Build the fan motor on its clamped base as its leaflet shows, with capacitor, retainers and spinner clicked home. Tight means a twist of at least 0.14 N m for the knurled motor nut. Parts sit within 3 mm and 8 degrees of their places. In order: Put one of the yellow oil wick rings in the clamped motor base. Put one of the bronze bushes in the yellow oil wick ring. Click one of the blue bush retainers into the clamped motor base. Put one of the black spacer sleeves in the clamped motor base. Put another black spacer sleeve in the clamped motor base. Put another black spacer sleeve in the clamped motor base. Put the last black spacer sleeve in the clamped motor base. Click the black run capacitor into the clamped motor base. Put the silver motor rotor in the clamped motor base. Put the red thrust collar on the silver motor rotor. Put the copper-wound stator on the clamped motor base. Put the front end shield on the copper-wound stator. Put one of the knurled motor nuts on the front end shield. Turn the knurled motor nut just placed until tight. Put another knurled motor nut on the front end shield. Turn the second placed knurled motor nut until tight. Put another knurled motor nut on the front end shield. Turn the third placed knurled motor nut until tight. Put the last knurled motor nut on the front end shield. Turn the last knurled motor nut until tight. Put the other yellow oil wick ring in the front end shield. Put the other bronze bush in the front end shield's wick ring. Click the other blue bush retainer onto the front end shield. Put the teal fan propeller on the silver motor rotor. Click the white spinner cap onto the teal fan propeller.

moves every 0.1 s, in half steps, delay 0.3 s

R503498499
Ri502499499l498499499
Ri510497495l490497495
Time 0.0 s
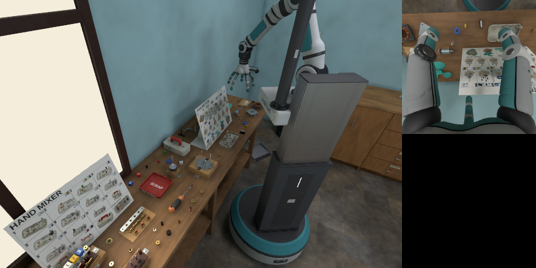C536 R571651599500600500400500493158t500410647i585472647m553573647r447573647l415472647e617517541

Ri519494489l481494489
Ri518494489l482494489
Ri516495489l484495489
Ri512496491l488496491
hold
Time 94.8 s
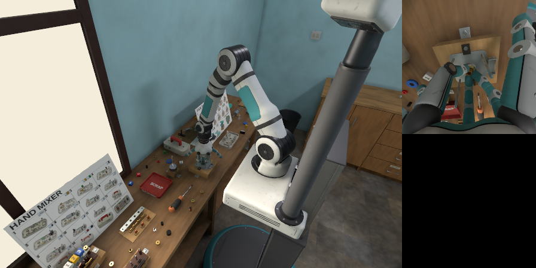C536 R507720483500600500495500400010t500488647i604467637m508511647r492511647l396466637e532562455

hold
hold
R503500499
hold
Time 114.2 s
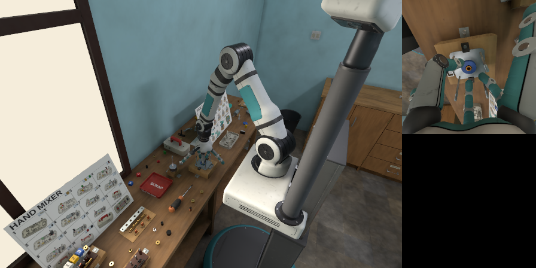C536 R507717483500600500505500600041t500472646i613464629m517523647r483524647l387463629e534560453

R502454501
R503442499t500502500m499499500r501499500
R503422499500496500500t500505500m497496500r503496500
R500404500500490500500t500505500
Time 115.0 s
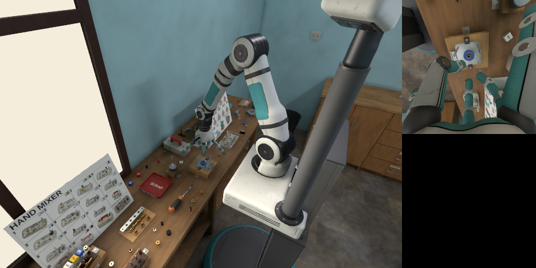C536 R507696483500600500501500600031t500477647i613464629m514519646r486519647l387463629e545548440

R381526501499464497500t500497501i501499499m501501501r499501501l499500499
R379546501500468500500
R382552499499470502500l499500499
R384552500499468502500t500499501l496499496
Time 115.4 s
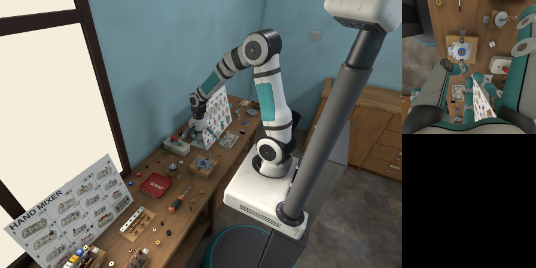C536 R495680482500600500480500598016t500485644i610464631m510513644r490514644l388464630e547545433

R382554499499470502500l496499496
R382554499501472503500
R384552500501472503500l498499498
R384552500501474503500
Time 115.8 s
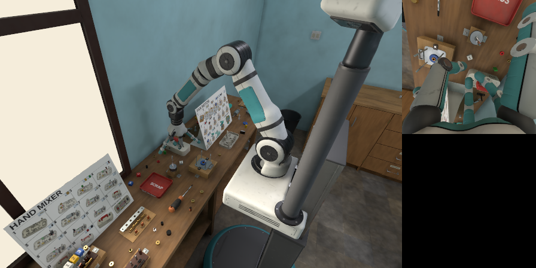C536 R468691483501600500456501590025t500479646i612463629m512516646r488516646l390464632e528557441

R388550500501478503500l497498497
R399546499499480502500l497499497
R422536500499486502500l498499498
R447524501501492504500l499500499
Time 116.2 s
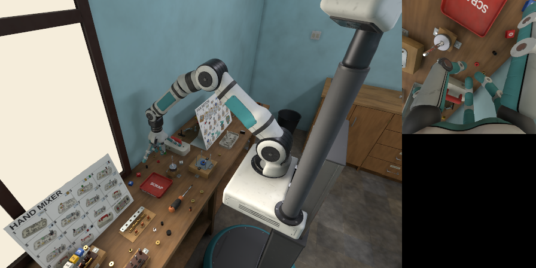C536 R442703483501600500438500579025t500479647i612463629m512516646r488516646l389464631e510575444

R474510502501496504500
hold
hold
hold
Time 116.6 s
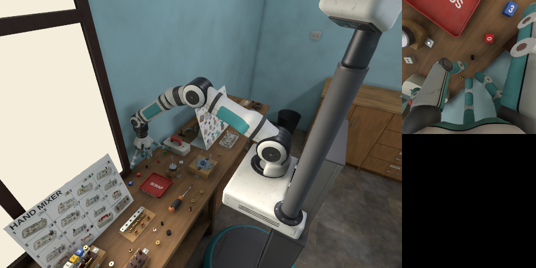C536 R423711483501600500430500571025t500479647i612463629m512516646r488516646l387463629e500592445

hold
hold
hold
R503498503
hold
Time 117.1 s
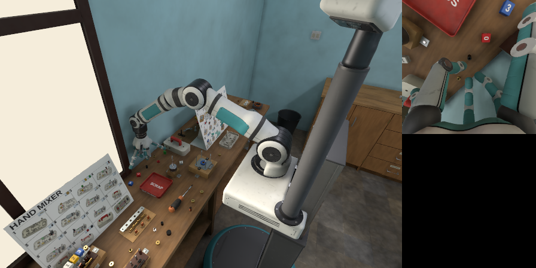C536 R422712483500600500429500571025t500479647i612463629m512516646r488516646l387463629e499593445

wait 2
R502504501500494500500
R500512500500486500500
R500522500500480500500
R502530501500476500500
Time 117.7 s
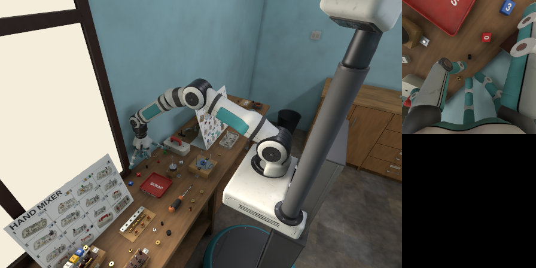C536 R422712483500600500429500571025t500479647i612463629m512516646r488516646l387463629e499593445

R502534501500480500500
R502534501500486500500
R502536501500492500500
R502536501
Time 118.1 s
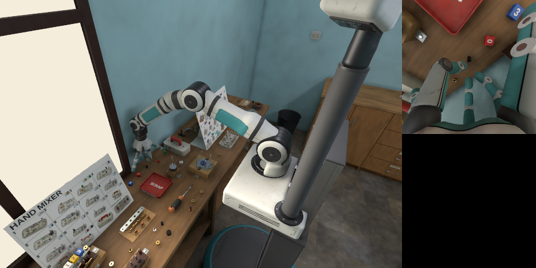C536 R422717483500600500420500560025t500479647i612463629m512516646r488516646l387463629e498596446

R502532501
R504526501
R502518501
R502514501
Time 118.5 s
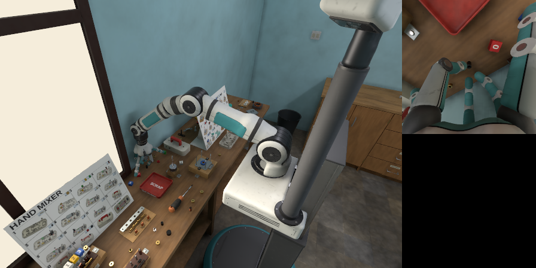C536 R422725483500600500416500554025t500479647i612463629m512516646r488516646l387463629e496603447

hold
R504500499
Rt500502500m499499500r501499500
R502498501t500505500m498497500r503496500
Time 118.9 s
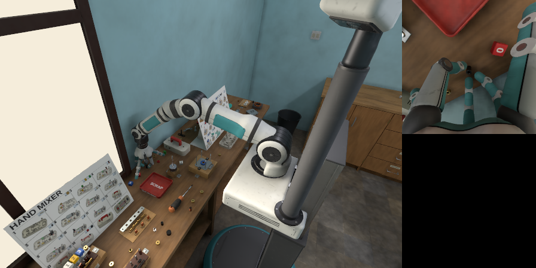C536 R422730483500600500416500555025t500479647i612463629m512516646r488516646l387463629e495606447

Rt500505500
Rt500505500m497497500r503496500
Rt500505500m497497500r503496500
Rt500505500m497496500r503496500
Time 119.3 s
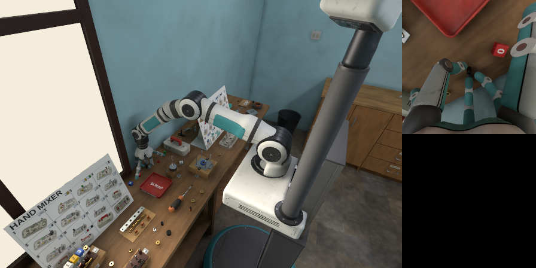C536 R422731483500600500416500555022t500481647i612463629m511515646r489515647l387463629e495606447

Rt500506500m497496500r503496500
Rt500502500m497496500r503495500
Rt500503497i499501501m499498498r502497498l502500501
Rt500504497i496502503l504501504
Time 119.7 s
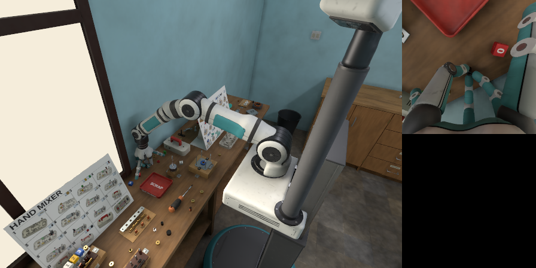C536 R422731483500600500416500555011t500488647i612463629m508512647r492511647l387463629e495607447

Ri495502505l506502505
Ri494502505m498498499l506502505
Ri494502505m498498499
Rt500503498i498501501l505502504
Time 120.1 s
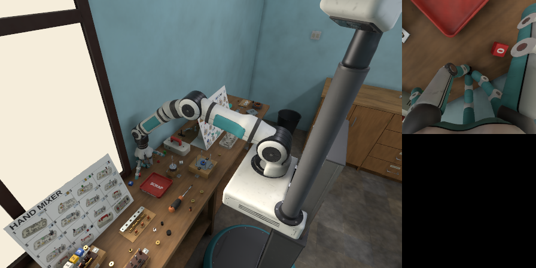C536 R422731483500600500416500555009t500488647i611464631m508511647r493509647l389464630e495607447

hold
R502496501
R502488501
R502480501
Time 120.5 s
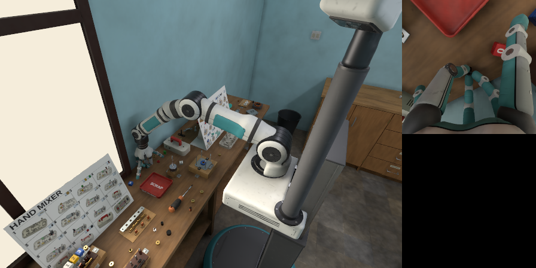C536 R422731483500600500416500555009t500489647i602467639m508511647r493510647l395466636e495607447

R504474501
R504470499
R503462499
R502450501
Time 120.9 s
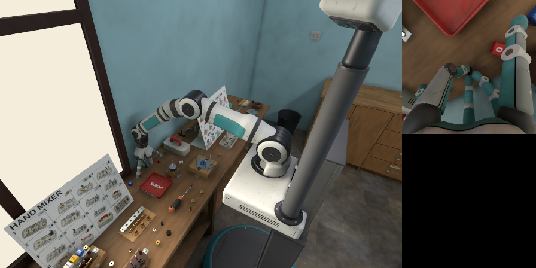C536 R422729483500600500416500555009t500489646i602467638m508511647r493510647l398467638e496605447

R502434501
R506418500
R525402502
R551400507
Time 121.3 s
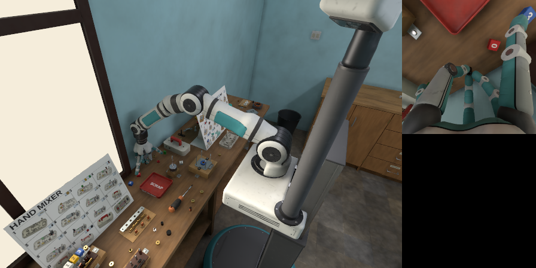C536 R422720483500600500416500555009t500489646i602467638m508511647r493510647l398467638e497599446

R588430514
R619470516
R634492517498506499500m497498498r503498498
R636498517500512500500
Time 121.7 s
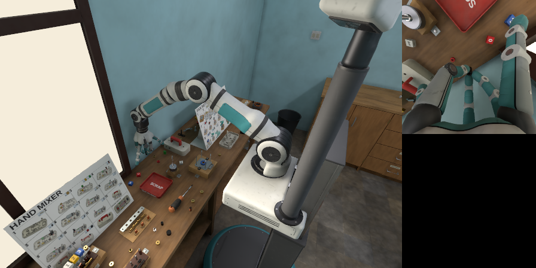C536 R427700484500600500416499555009t500489646i602467638m508511647r493510647l398467638e504583444

R633498518501518498500
R634498517499524497500
R634498517499530497500
R634500517501530498500
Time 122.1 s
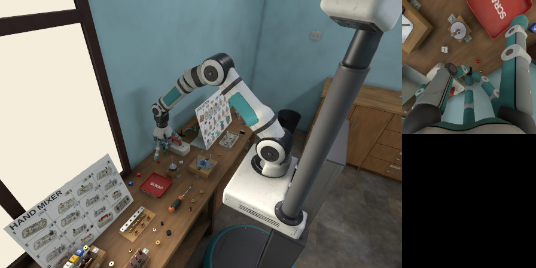C536 R455697487499600500419499558009t500489646i602467638m508511646r493510647l398467638e519566445

R626500516500526500500
R616504514500524500500
R587512511501520498500
R555518506501514498500
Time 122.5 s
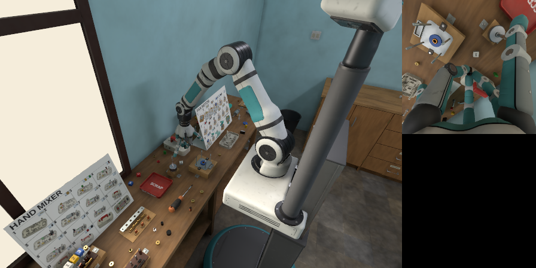C536 R485697491500600500433500574009t500489646i602467638m508511646r493510647l398467638e533556446

R527514503501508498500
hold
hold
hold
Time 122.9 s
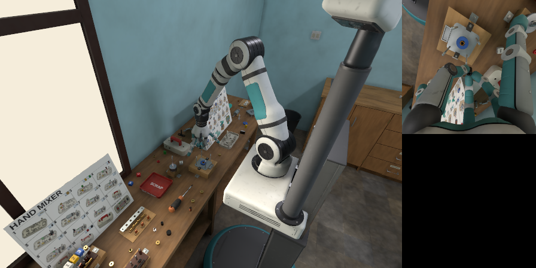C536 R504699493499600500445499583009t500489646i602467638m508511646r493510647l398467638e541553447

hold
hold
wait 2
R503500499
R503504499
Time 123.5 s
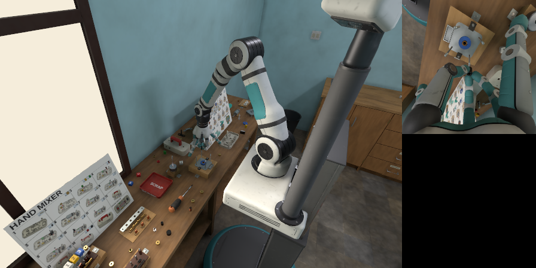C536 R505700493500600500446500584009t500489646i602467638m508511646r493510647l398467638e541553448

R503508499
R500512500
R500512500t500502499m499497499r502497498
R503514499
R503524499
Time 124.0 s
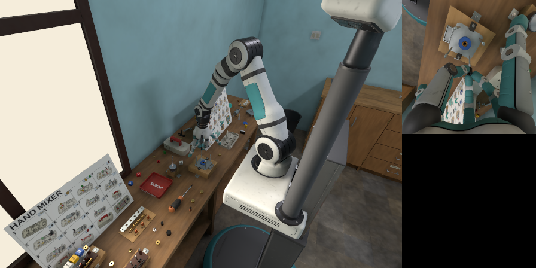C536 R505702493500600500446500584009t500489646i602467638m508511646r493510647l398467638e541554448

R503534499
R502538501
R502538501
R503536499
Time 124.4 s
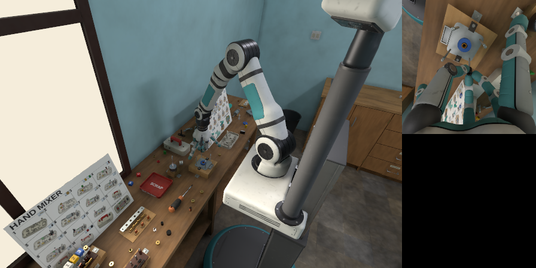C536 R505707493500600500446500584009t500488647i602467638m508511647r493510646l398467638e539556451

R503534499
R500530500m497498498
R503522499i504499497m498499499r501498499
R503510499t500501500i501499499m499500500r500499500
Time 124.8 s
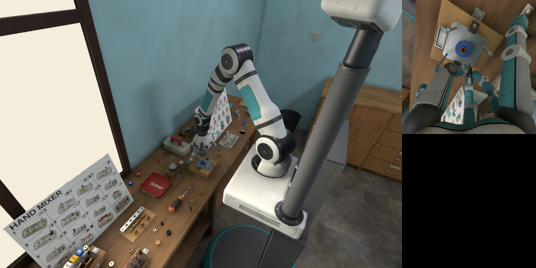C536 R505715493500600500446500584009t500488647i602467638m508511647r493510646l398467638e535562456

Rt500499500i500500501m501500500r500501500
Rm501500500
Rt500499500m501501500r500501500
Rt500499500i501500499m501501500r499501500
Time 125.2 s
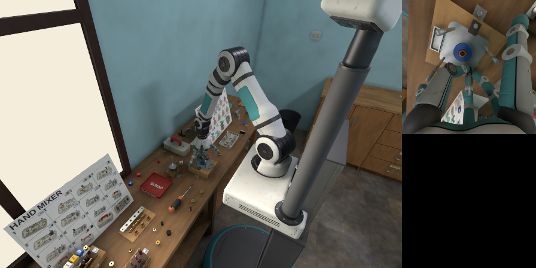C536 R505720493500600500446500584010t500488647i602467638m508511647r492510647l398467638e533565458

Rt500497500m502503500r498503500
Rt500494500i504499497m503505500r497505500l497499497
Ri507497494m502503500r497504500l493498495
Ri508497494m501502500l492497493
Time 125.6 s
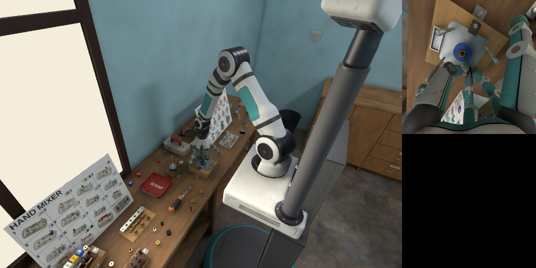C536 R505719493500600500446500584012t500486647i602467638m509512647r492511647l398467638e533565458

Ri507497494l493498494
Rl497499497
Ri502499498l498499498
Ri503499497
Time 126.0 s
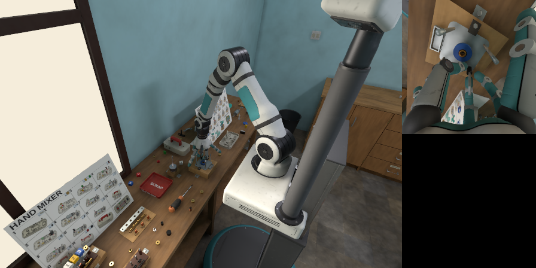C536 R505719493500600500446500584022t500481647i609465632m511515647r489515647l391465633e533565458

hold
Rl496499496
hold
R502496501
R502482501
R501466498
R501454498
R503448499
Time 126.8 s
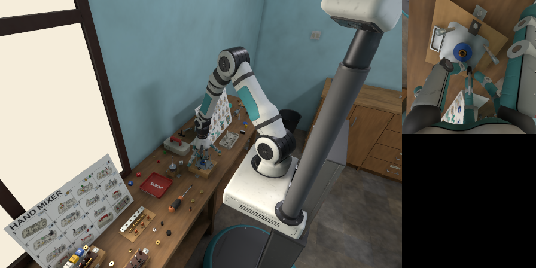C536 R505719493500600500446500584022t500481647i611464631m511515647r489515647l391465633e533565458

R503450499
R501454498t500499499m501501500r499501500
R498458493
R496460488500498500500t500499500
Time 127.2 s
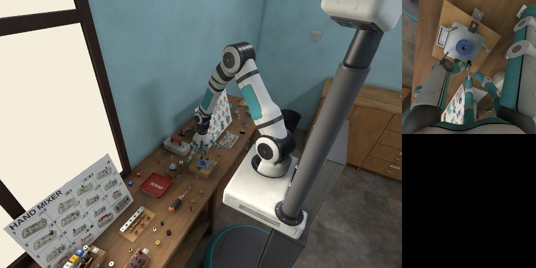C536 R505710493500600501446499584022t500481647i611464631m511516647r489515647l391465633e537559453

R491462476500496500500
R484468461500494500500
R475484437498492499500
R465502416498492499500
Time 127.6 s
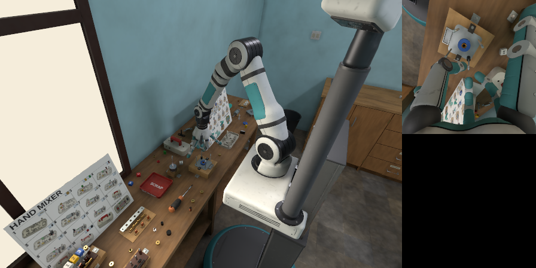C536 R504701491500600501445499584024t500480646i611464631m512516647r488516647l391465633e541553447

R455512398500490500500
R449516385499488502500
R449520379499488502500
R449520377497488501500
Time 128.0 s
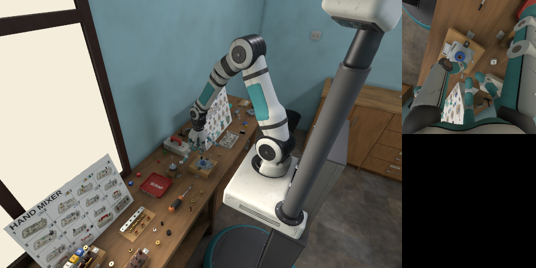C536 R498697478500600500441500581025t500480647i611464631m512516647r488516647l391465633e540550439

R447520378497486501500
R447520378499486502500
R447518378499488502500
R449520379497488501500
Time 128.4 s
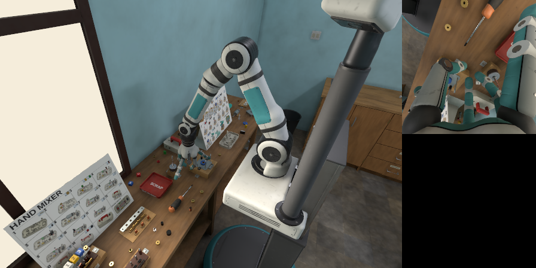C536 R486701451500600501434500575025t500480647i611464631m512516647r488516647l391465633e532551429

R449520379497488501500
R448518381497488501500
R449518385497490501500
R452518393497492501500
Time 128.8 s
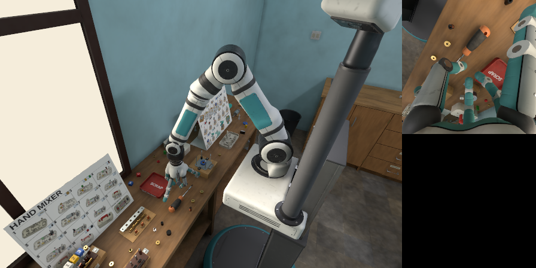C536 R474706424500600501426499568025t500480647i611464631m512516647r488516647l391465633e522554416

R464514416497494501500
R475508443497496501500
R487502470
hold
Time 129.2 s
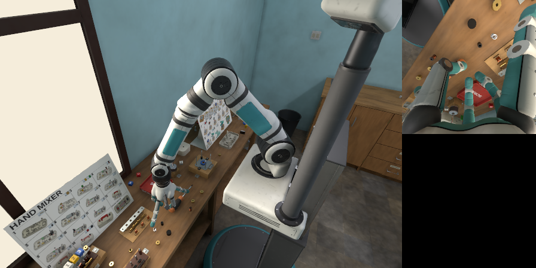C536 R462711399500600501421499562025t500480647i611464631m512516647r488516647l391465633e514560403

hold
R501498503
hold
hold
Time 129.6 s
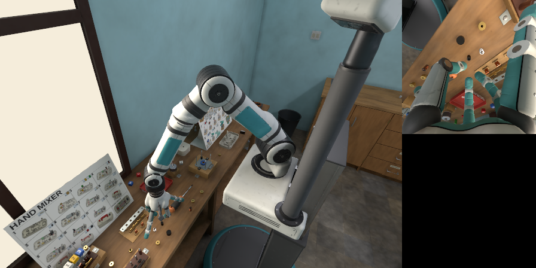C536 R458712390500600501420500560025t500480647i611464631m512516647r488516647l392465633e512563399

R501518503
R501538503
R501546503
R504546501
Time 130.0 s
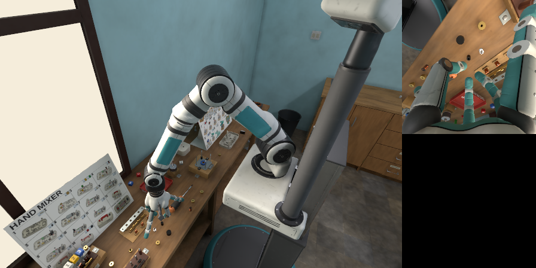C536 R458712391500600500420500560025t500480647i611464631m512516647r488516647l392465633e512563399

R504542501
R502534501
R502526501
R504520501
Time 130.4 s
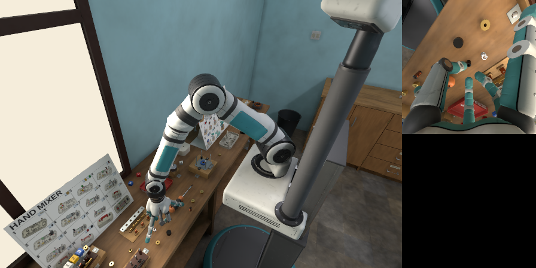C536 R458723391500600500420500560025t500480647i611464631m512516647r488516647l392465633e506569399

R502516501
R502512501
R502506501
hold
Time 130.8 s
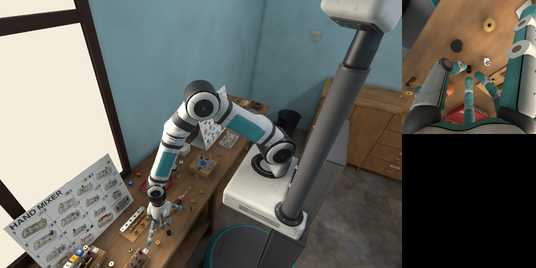C536 R458729391500600500420500560025t500480647i611464631m512516647r488516647l392465633e502574398

hold
Rt500502500m499499500r501499500
Rt500506500m497496500r503496500
hold
Rt500506500m497496500r503496500
Rt500506500m497496500r503496500
